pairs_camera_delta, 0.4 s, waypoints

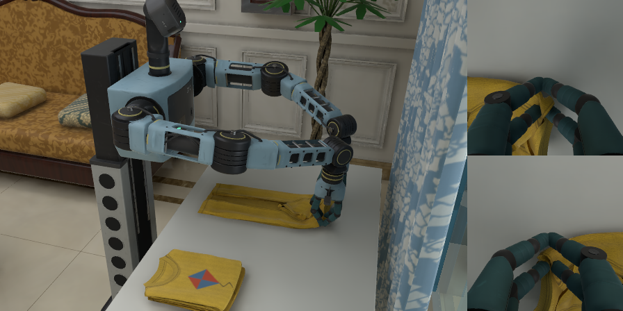R 265 182 1365, -4 87 48, -96 -17 22, 0, tips 19 -1 131, 19 8 132, -19 14 130, -19 -2 130. L 311 108 1503, -4 87 48, 96 17 -22, 0, tips 18 2 131, 19 -7 132, -19 -11 131, -19 5 131. Base. Camera 1623, 0 -88 -47

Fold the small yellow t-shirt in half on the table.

R: position x=-25 y=-46 z=-17 rotation rx=+0.0 ry=-0.2 rz=+0.5 thumb thumb_x=+0 thumb_y=+29 thumb_z=-22 index index_x=+0 index_y=-44 index_z=-38 middle middle_x=+0 middle_y=-40 middle_z=-29 ring ring_x=+0 ring_y=+38 ring_z=-34 | L: position x=-25 y=-47 z=-17 rotation rx=+0.0 ry=-0.2 rz=+0.4 thumb thumb_x=+0 thumb_y=-30 thumb_z=-22 index index_x=+0 index_y=+43 index_z=-38 middle middle_x=+0 middle_y=+42 middle_z=-33 ring ring_x=+0 ring_y=-41 ring_z=-36 | base forward=+0 left=+0 turn_left=+0.0
